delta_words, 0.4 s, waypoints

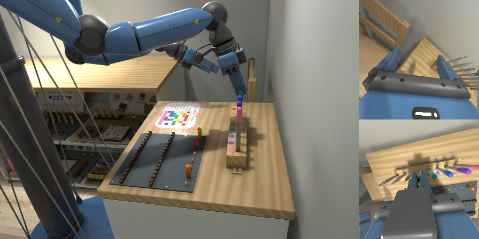R 157 308 721, 33 94 -8, -23 0 -97, 11. L 98 323 986, 84 54 -1, 18 -29 -94, 94. Base. Camera 1273, -4 48 88, 100 9 0

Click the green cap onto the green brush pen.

R down 1 tipaway 0 open 13 L up 1 near 1 B500500500
